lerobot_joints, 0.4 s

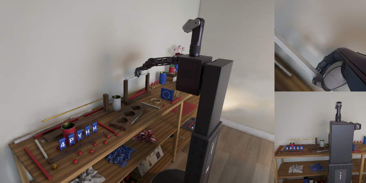R joints 80 47 -89 89 45 -46 54, 643 -183 228, 23 4 -97, 97 11 23, 8, tips 12 30 104, 18 50 105, 4 49 106, -10 48 102, -23 46 92. Torso joints 779. Base. Camera -363 1041 701, 59 -72 -37, -77 -64 3
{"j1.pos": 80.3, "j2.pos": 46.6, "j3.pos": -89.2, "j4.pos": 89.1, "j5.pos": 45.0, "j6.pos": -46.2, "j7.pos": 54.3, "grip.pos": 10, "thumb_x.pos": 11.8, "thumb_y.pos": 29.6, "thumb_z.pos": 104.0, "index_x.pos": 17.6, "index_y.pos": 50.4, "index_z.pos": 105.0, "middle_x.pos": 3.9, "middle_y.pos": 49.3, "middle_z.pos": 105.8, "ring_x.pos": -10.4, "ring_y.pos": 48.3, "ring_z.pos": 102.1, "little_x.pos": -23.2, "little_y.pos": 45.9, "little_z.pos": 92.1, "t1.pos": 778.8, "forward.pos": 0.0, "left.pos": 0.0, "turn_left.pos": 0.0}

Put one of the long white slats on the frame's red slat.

{"j1.pos": 82.1, "j2.pos": 43.9, "j3.pos": -90.3, "j4.pos": 83.3, "j5.pos": 55.0, "j6.pos": -48.0, "j7.pos": 46.9, "grip.pos": 0, "thumb_x.pos": 12.9, "thumb_y.pos": 44.4, "thumb_z.pos": 99.1, "index_x.pos": 16.7, "index_y.pos": 42.4, "index_z.pos": 102.0, "middle_x.pos": 3.9, "middle_y.pos": 45.8, "middle_z.pos": 104.0, "ring_x.pos": -10.4, "ring_y.pos": 46.5, "ring_z.pos": 101.2, "little_x.pos": -23.2, "little_y.pos": 45.8, "little_z.pos": 92.1, "t1.pos": 778.8, "forward.pos": 0.0, "left.pos": -0.1, "turn_left.pos": 0.0}
